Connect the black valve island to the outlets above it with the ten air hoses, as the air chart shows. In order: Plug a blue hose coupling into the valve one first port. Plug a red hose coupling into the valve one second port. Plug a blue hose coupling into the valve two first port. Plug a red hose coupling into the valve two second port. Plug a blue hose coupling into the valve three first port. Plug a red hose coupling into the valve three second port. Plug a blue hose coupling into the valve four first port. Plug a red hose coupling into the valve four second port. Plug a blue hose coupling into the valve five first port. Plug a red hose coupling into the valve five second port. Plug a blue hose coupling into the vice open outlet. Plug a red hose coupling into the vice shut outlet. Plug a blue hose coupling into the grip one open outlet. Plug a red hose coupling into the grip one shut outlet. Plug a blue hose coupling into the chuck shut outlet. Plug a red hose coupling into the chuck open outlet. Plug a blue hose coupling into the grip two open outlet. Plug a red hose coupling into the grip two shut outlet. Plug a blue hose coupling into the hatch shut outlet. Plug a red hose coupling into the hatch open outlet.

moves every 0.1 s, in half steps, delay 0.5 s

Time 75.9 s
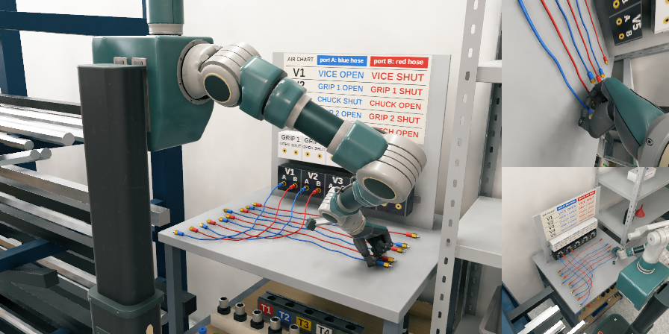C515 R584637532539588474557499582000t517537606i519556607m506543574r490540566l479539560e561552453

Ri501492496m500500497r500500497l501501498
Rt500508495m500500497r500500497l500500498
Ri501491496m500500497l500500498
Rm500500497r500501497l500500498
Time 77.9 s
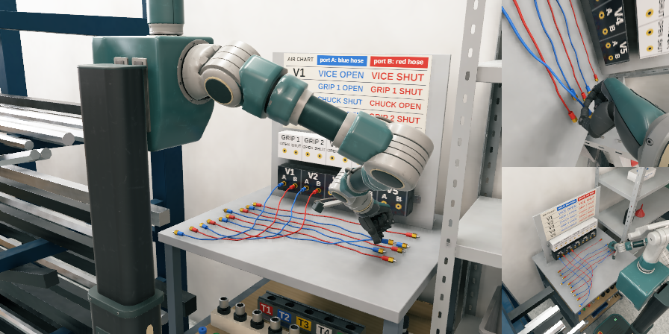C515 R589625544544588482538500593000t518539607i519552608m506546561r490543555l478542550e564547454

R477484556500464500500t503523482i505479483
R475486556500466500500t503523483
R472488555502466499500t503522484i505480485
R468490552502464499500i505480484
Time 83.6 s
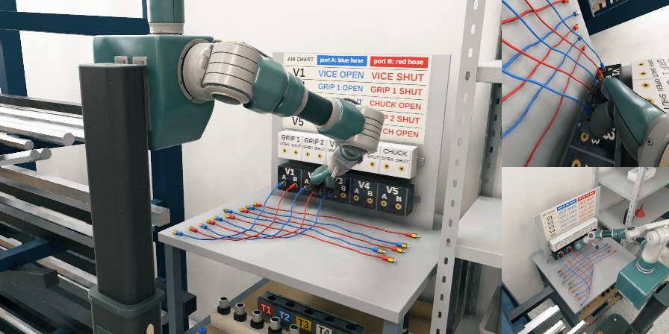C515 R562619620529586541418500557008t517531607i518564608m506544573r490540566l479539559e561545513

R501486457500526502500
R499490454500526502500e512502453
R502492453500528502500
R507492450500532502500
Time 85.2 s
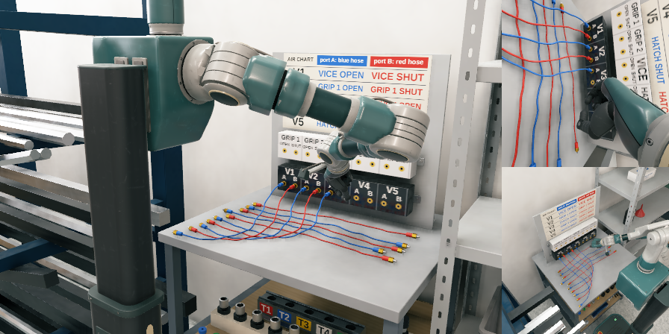C515 R570608579548588509484499599006t518532606i518562608m506544574r490540566l479539559e571541475

R517510451498534500500
R517514449498536500500
R517518449498536500500
R519526449500534500500
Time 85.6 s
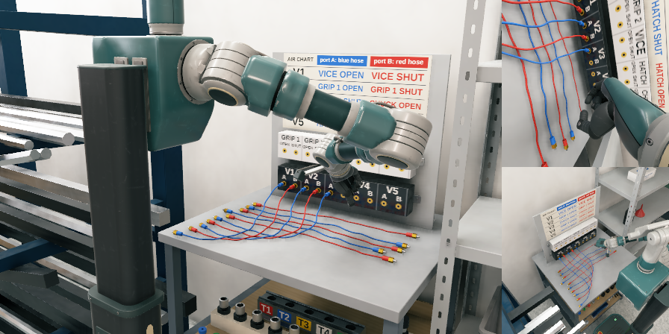C515 R574609568548588496511498599006t518532606i518562608m506544574r490540566l479539559e570542469

R521532450500532500500
R518544455498522500500
R515550467498510500500
R507534481
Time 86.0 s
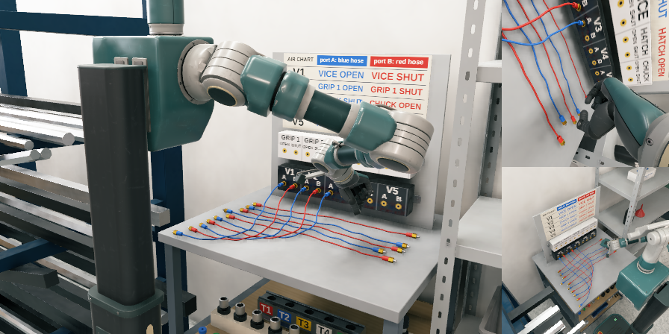C515 R577611557544588483537499593006t518532606i518562608m506544574r490540566l479539559e569543466

R500512494
R498500500
R498498501500500500500
hold
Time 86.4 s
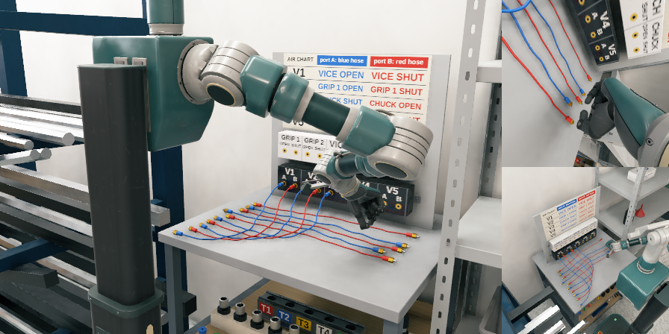C515 R582619546539588474556500583006t518532606i518562608m506544574r490540566l479539559e567545462

R498498500
hold
hold
R507518489
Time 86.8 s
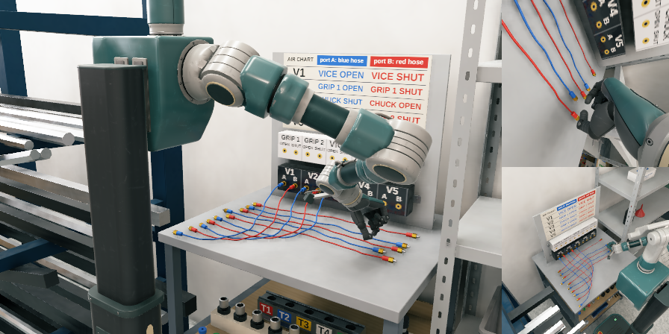C515 R583624543539588473557500582006t518532606i518562608m506544574r490540566l479539559e567547462

R515536481
R518542480502498500500e498500493
R514538485
R509532490
R504526493
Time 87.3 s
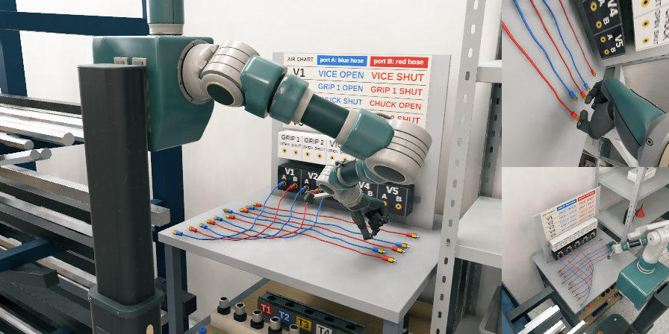C515 R584624543539588473557500582006t518532606i518562608m506544574r490540566l479539559e567546462

R501518496
R499514498
R498512500
R498510500
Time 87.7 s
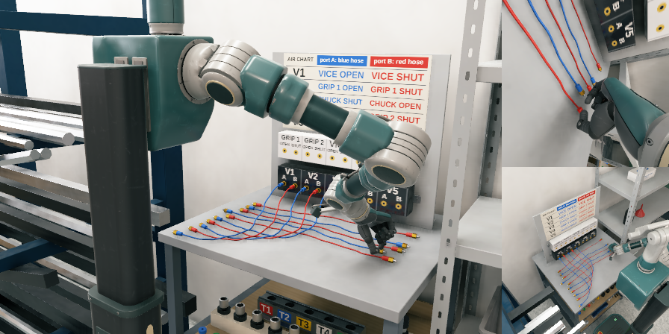C515 R588633540539588474557500582006t518532606i518562608m506544574r490540566l479539559e566547461

hold
hold
R496502501t500502500i500498501
R494502500t500504500i500496501
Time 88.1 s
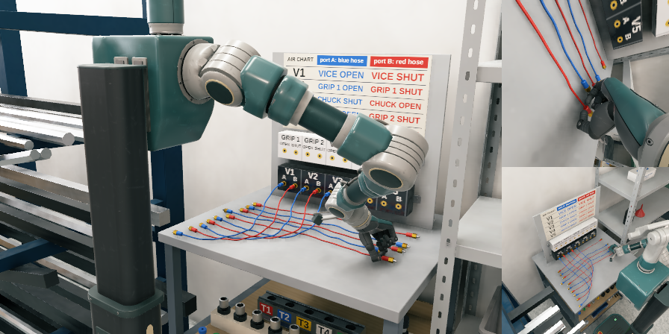C515 R589637539539588474557499582006t518532606i518562608m506544574r490540566l479539559e565549461

hold
Rt500503500i501495500
Ri501495500
Rt500502500
Rt500502500i500496501
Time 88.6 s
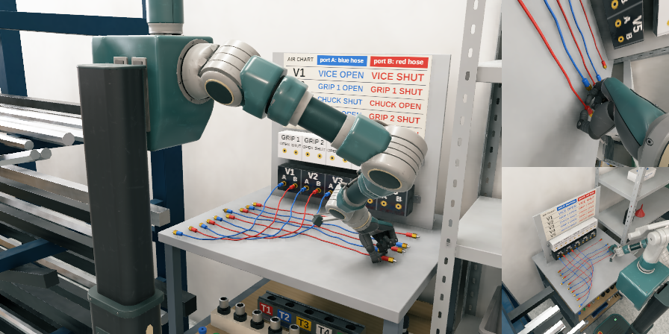C515 R589638539539588474557499582005t518533606i518561607m506544574r490540566l479539559e565550461

Rt500502500i500496500
Rt500504500i500496500
Ri501496500
R497504497t500505500
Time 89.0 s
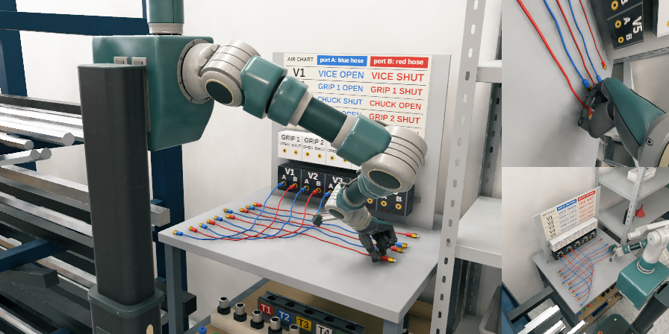C515 R589638539539589474557499582000t518537606i519556607m506544574r490540566l479539559e565550461

Rt500502499i500498499
Rt501507496i501494496m500500498r500500498l500500499
Rt501511493i502490493m500500497r500500497l501500497
Rt501512493i502489493m500500497
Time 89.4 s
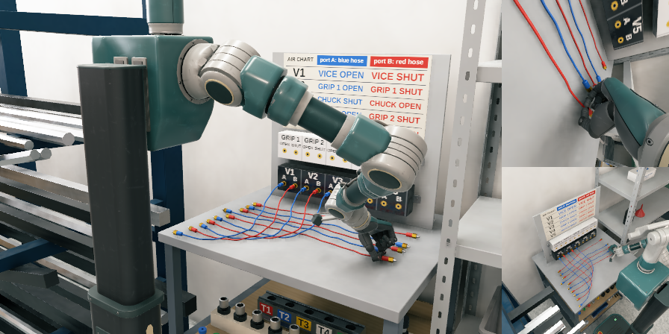C515 R588637539539589474557499582000t518538607i519553608m507544574r490540566l479539559e565550461

Rm500500497r500500497l501501497
R496502499t502514492i503487492m500500497r500500497
R498490501t503521486i504481486m500500497r500500497l500500498
R500474506498498500500t503523483i504479484m500500497r500500497l500500498
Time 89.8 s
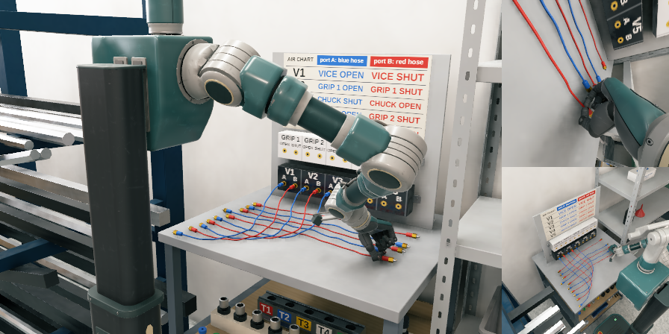C515 R588637539539589474557499582000t518539607i519553608m507544574r490541566l479539559e565550461

R510456519498486500500t503521485i504481486m500500497l500500498
R512450532500474500500t502517488i503484489m500500497r500501497l500501498
R516452541500468498500t501513492i502488492m500500497l500501498
R512458549500464498500t501511493i502489493m500500497r500501497l500501498
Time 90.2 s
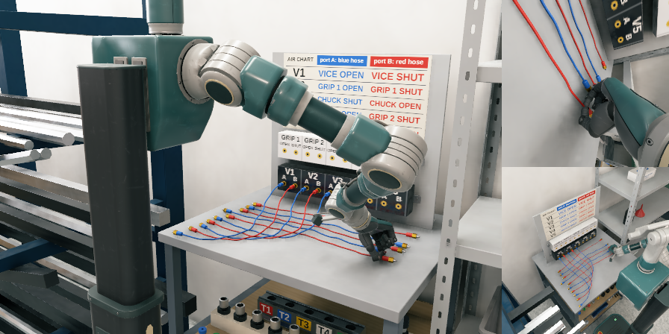C515 R588637539539589474557499582000t518539606i519553607m507544569r490540562l479540555e565550461

R509464552500462498500t501513492i502488492m500501498r499501498
R505468553502462500500l500501499
R499472551502462500500t502515490i503486490r499502499
R493474552502462499500t502517488i503484488e511480521
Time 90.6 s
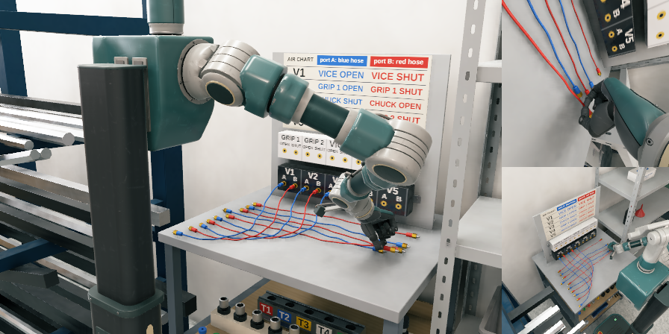C515 R591630543541588477548500588000t518539607i519552608m507544566r490541559l479540553e567546460

R487478550500462498500t503520487i504482487r500501500
R483480551500464498500t503521485i504481485
R477484548500464500500t503523483i505479483
R472486546502462500500
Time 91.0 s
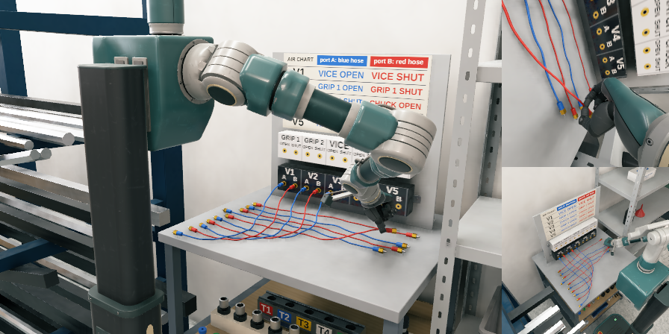C515 R593622555547588490522500598000t518539607i519552608m507545563r490542556l478541551e569541462

R470488546502462500500
R466492545500462500500
R466494545500464498500t503521485i505481485
R464496543500464498500
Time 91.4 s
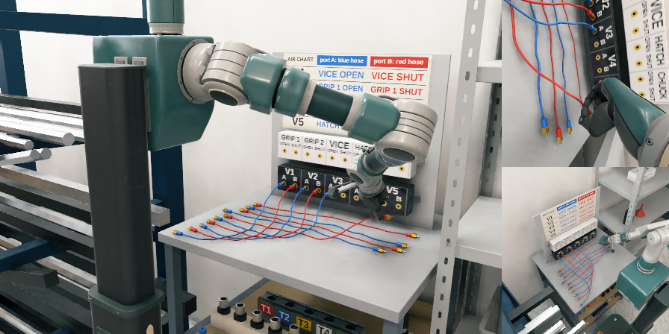C515 R592617567549587504494499600000t518539607i519552608m507545563r490543556l478542550e571538467

R466498535500470500500t502517489i504485489m500501499r500501499
R472496530500476500500t501513492i502488492
R471500526500478500500t501512493m500500499
R471498532502474499500i502489493e481416615
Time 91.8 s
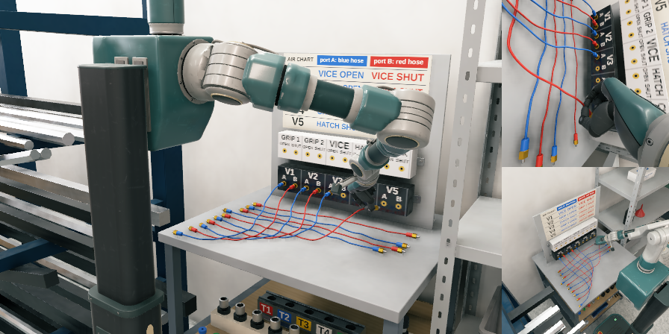C515 R585615578546587517466499594000t518540607i519552608m507545563r490543556l478542551e573533475

R465500539500468498500m500499501e472444609
R455508546498464500500r500499500
R452516550498464500500
R461516554498472500500
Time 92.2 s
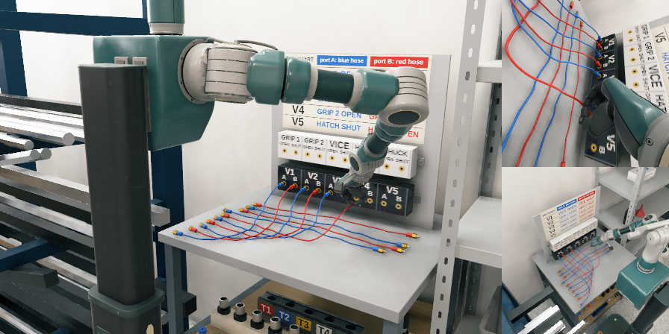C515 R578615586540587528445499583000t518539607i519552608m507546562r490544555l478542550e574523489

R478516552t501513492i502488492
R490512539t501512492e485534525
R494504517e497522503
Rt501513492
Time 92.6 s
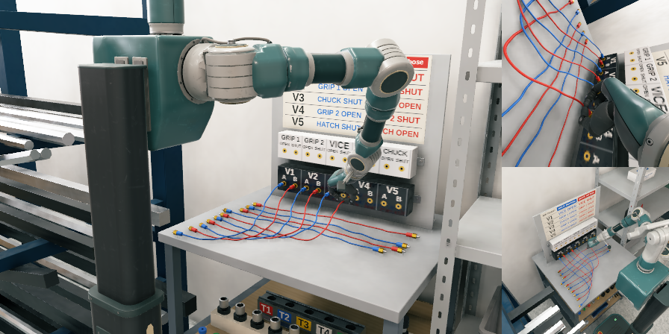C515 R571616596534586537427499569000t518539607i520552609m507545562r490544555l478542550e570511510

hold
R498498500i502489492
hold
hold
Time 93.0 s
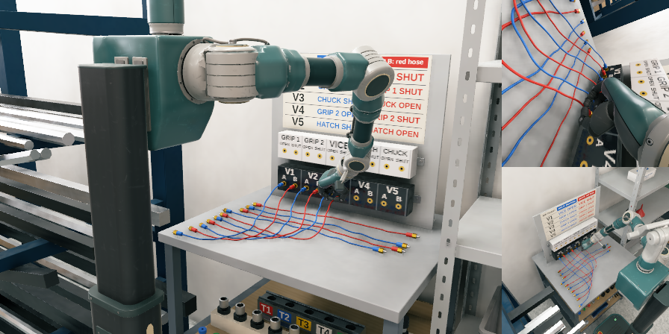C515 R566619607529587540419500559000t518539607i519552609m507545563r490543555l478542550e564516521

hold
hold
hold
hold
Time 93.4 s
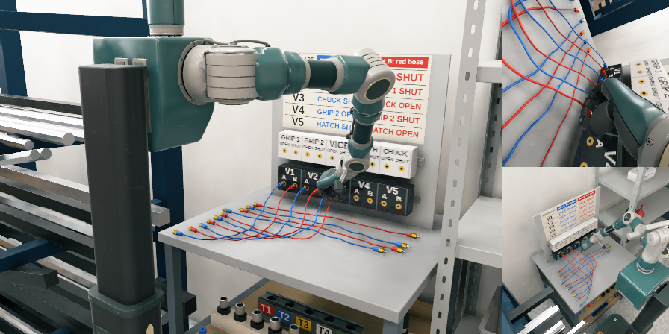C515 R566619607529587540419500559000t518539607i519552609m507545563r490543555l478542550e565516521

hold
R496498499500498498500
hold
R498498500500500500500
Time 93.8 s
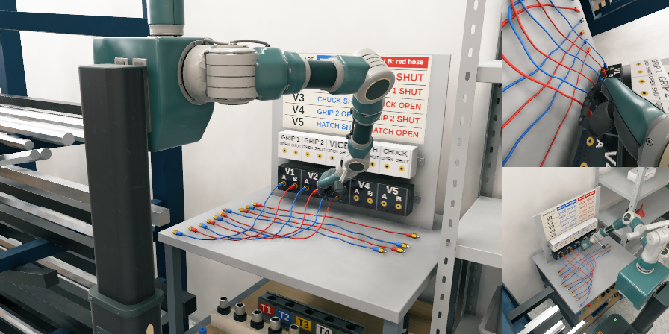C515 R566619607529587540419500559000t519539607i520552609m507545563r490543555l478542550e564516521

hold
hold
hold
hold
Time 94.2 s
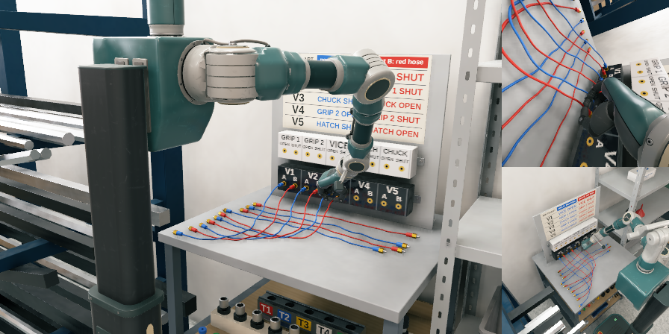C515 R566619607530586541419500559000t519539607i520552609m507545563r490543555l478542550e565516521

hold
hold
hold
hold
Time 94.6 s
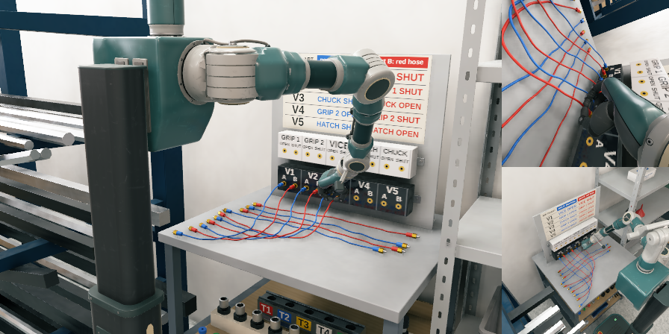C515 R566619607529587541419500559000t519539607i520552609m507545563r490543555l478542550e564516521

hold
hold
hold
hold
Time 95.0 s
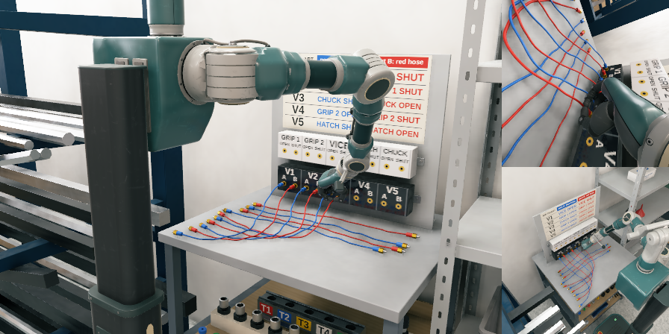C515 R566619607529587541419500559000t519539607i520552609m507545563r490543555l478542550e564516521

hold
hold
R500500506502502499500
R507502514502504499500
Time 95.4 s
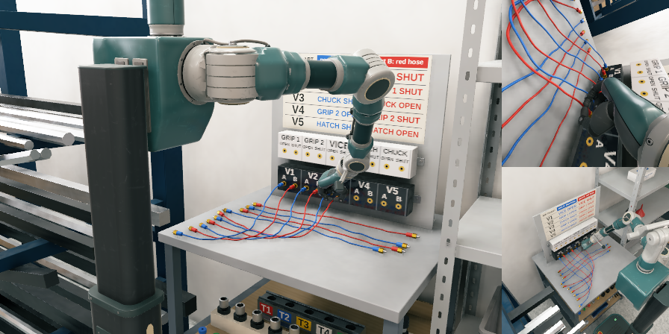C515 R566619607529587541419500559000t519539607i520552609m507545563r490543555l478542550e564516521

R509504515502504499500
R507504514502504499500e495518503
R505500512e498520500
R504498507
R502498507500500498500
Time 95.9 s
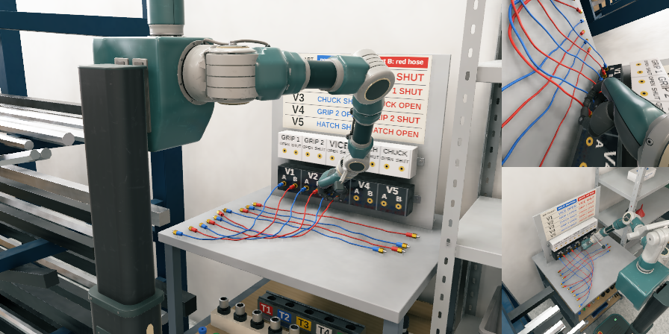C515 R567619608530586541419500559000t519539607i520552608m507545563r490543555l478542550e564517521

R500498506
R500498506
R501500504e498514501
R503498505e497512503
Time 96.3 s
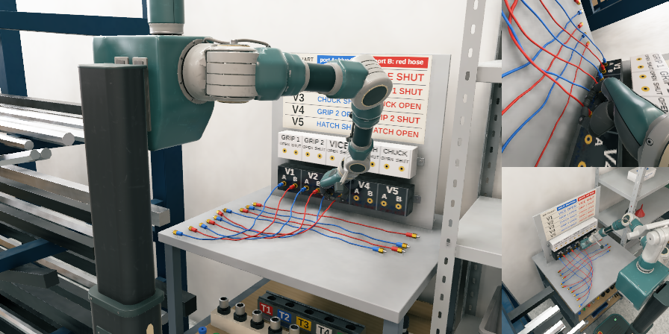C515 R569620611532585541421499561000t519539607i520552608m507545563r490543555l478542550e564520521

R507498506t500512493e497514505
R504496509t501513492i502488492e496514507
R505496512t501516490i502486490e494510507
R507494512t502518488i503484488e496512509
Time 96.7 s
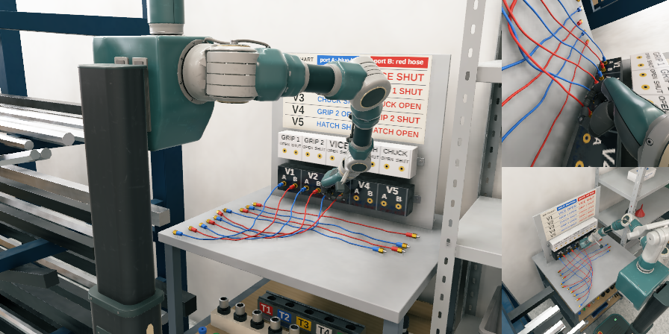C515 R570620613532585541421500561000t519539607i520552608m507545563r490543555l478542550e563521523

R511496513t502520486i504482486e494510507
R513496514t503522485i505480485e494510507
R513494516t503524483i505479483e495508505
R512492518e495506503
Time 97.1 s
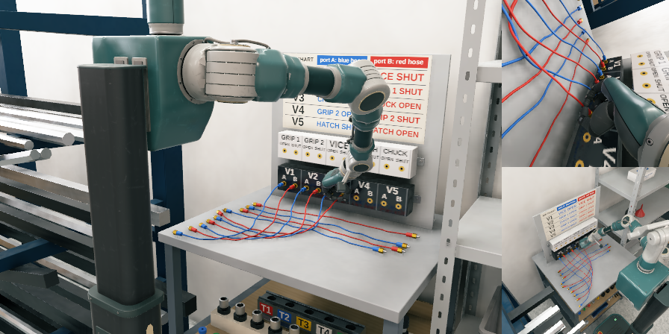C515 R571621613532585541421500561000t519539607i520552608m507545563r490543555l478542550e563523522

R514492518e494504507
Re496506507
hold
hold
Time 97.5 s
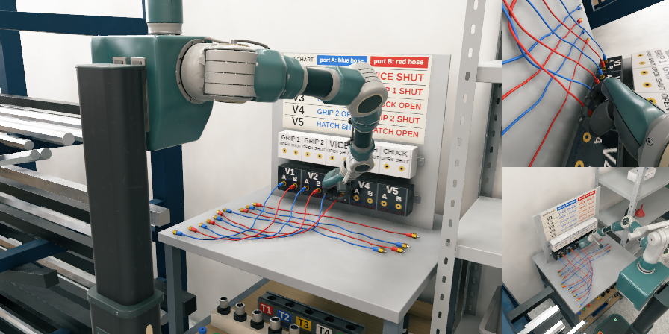C515 R571621614531585541421500561000t518539606i519552608m507545563r490543555l478542550e562524523

hold
hold
hold
R509496506t503523484
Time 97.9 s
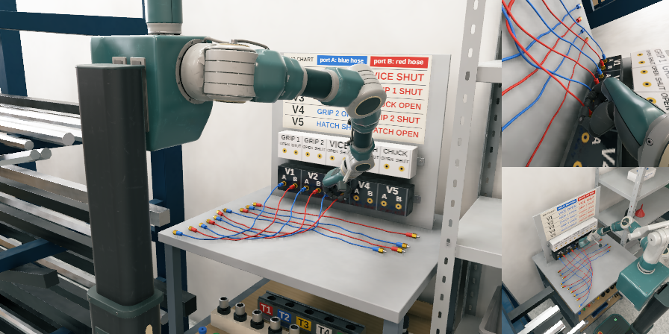C515 R572621615531585541421500561000t519540606i519552607m507545563r490543555l478542550e562525523

R505496503t502519487i504483487m500500502r500500501l500499501
R504496501t500507495i501495495m500499506r500497503l501497503e504502493
R500496498t499495500i499507499m500498506r500498506l501498507e505502489
R499496496t499492501i499510500m499499509r500498509l501499507e504502491
R495496495t499491502i499510501l500500505e503502495
R493496494t499493501i499508501
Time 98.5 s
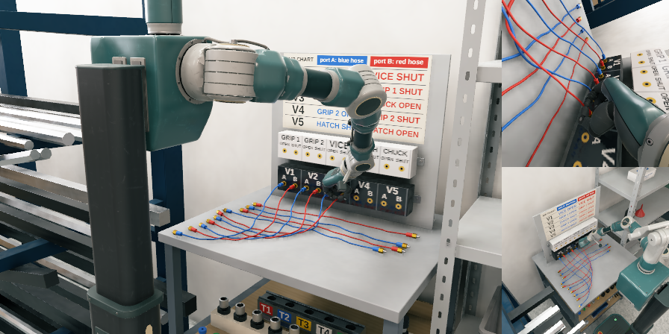C515 R572620615532585542421499561000t518540606i519552607m507545563r490543555l478542550e562525523

R492494492t500498500i500502501l500500501
R490484483t500501499i500499500
R488472474500502500500i500497500
R490466465500514502500t500501500i500498500
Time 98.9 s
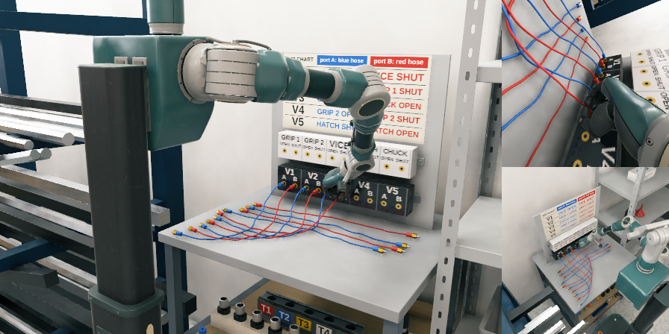C515 R572620615532585542421500562002t518535606i518560607m506543572r490540564l479539558e564525520

R492470457500528502500
R495476455500534502500
R497480456500536502500
R499486456498534500500
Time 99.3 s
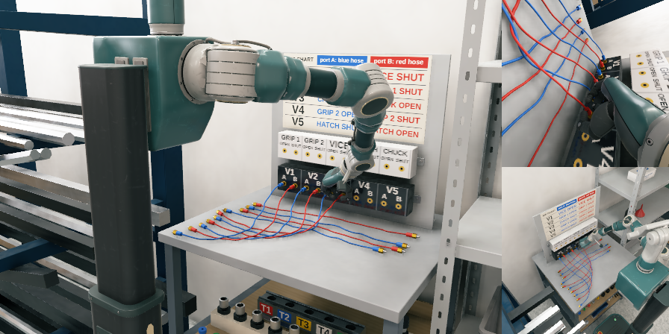C515 R571619613532585542421500562008t517531607i518564608m506543574r490540566l479539559e565523518

R500488459498534500500
R502490459500534502500
R502494459500536502500
R504496460500536500500e508522459
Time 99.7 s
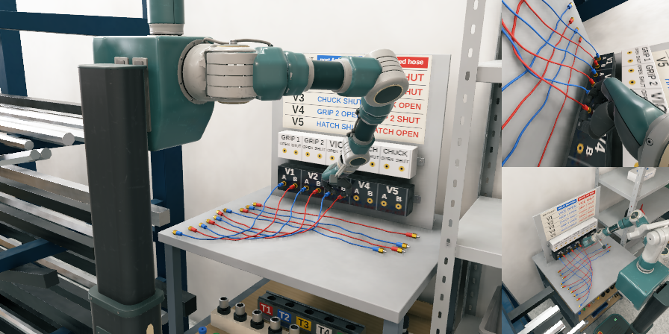C515 R570613604538585536433499574006t518532606i518562608m506543574r490540566l479539559e570516509

R504496462500534500500
R504498460500534502500
R504500462500534502500
R506502462500534500500
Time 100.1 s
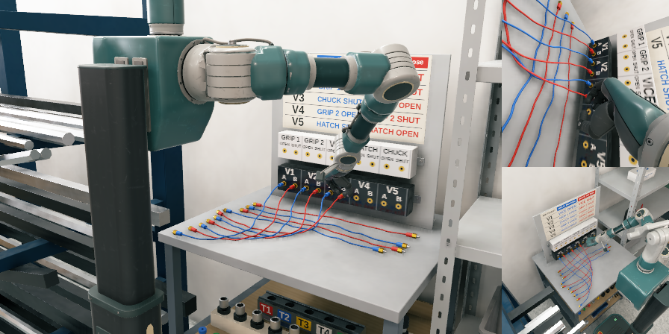C515 R571610594545586524454498589006t518532606i518562608m506543574r490540566l479539559e573514500

R506502462498534500500
R506504460498536500500
R506506460500536500500
R508508461500534500500e500512494
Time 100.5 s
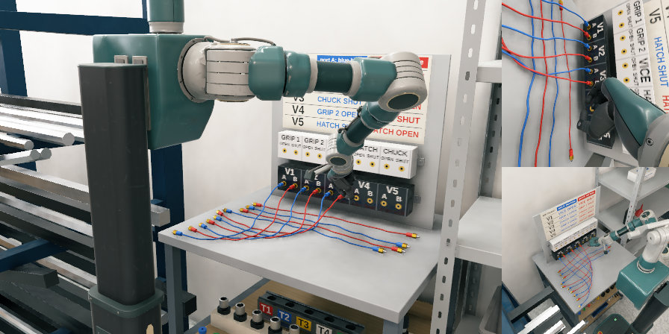C515 R573609585548587512480498598006t518532606i518562608m506543574r490540566l479539559e574518492

R508510461500534500500e500506500
R508514461500534502500e499512496
R508516461500536502500e499514498
R512522460498536500500e498516501
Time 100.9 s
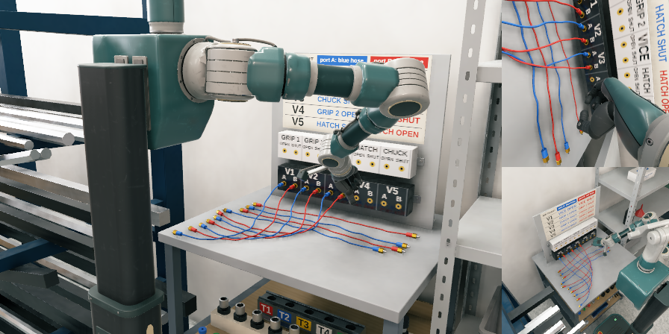C515 R575610576549587498506499600006t518532606i518562608m506543574r490540566l479539559e575521488

R512530462498532500500
R510542468500524500500
R510546476500514500500
R505530487
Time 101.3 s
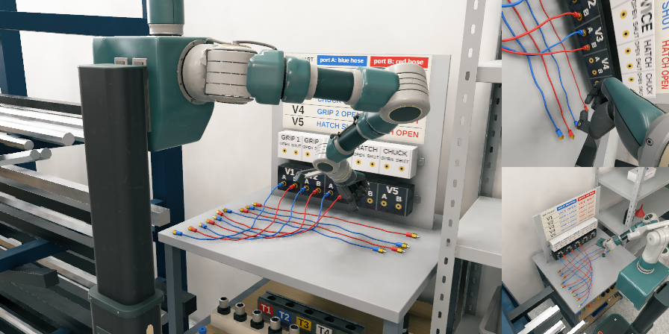C515 R577613567546588486532498595006t518532606i518562608m506543574r490540566l479539559e575523487

hold
hold
hold
R498498500
